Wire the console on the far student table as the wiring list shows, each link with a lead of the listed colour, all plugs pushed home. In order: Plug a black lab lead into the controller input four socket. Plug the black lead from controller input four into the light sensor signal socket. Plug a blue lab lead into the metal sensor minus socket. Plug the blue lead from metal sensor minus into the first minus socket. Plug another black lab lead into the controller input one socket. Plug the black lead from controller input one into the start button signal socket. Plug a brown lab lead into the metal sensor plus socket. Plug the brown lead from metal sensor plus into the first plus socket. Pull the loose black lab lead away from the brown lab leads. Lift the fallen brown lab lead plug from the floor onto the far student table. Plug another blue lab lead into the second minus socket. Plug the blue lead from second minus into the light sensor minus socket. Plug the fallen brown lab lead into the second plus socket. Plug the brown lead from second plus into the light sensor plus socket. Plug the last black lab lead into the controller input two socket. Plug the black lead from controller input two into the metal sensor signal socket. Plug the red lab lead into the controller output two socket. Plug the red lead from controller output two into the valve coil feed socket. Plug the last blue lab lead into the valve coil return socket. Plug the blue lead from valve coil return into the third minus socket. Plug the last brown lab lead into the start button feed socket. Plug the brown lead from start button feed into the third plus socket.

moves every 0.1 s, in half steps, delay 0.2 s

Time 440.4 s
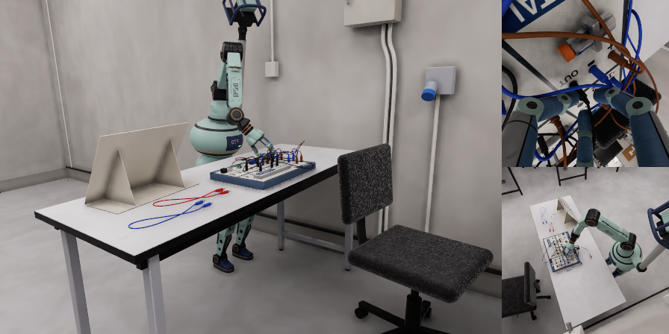C514 R522590680568573492573431496021t500483647i518509648m484508646e478469726

R481454501514512499500
R494452499526522498500
R500460500538532497500
R500470500544536498500
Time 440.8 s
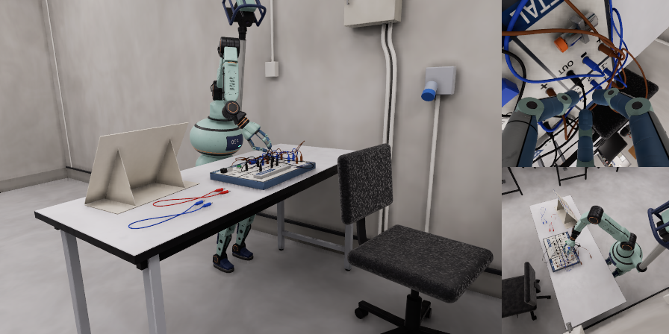C514 R518581680568573493571431487019t500483647i516509647m485509647e475463729

R501476498546538499500
R504476500546538499500
R508476502546538499500
R512478504546538502500
